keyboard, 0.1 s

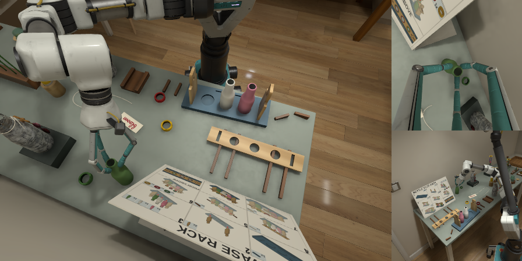R -242 528 137, -12 87 -48, -94 -25 -22, 23, tips 0 -18 198, 13 8 198, -17 11 198. Base. Camera 656, -2 91 41, 100 2 0

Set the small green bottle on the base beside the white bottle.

> d2 r16 w2 x15 middle -1 1 0
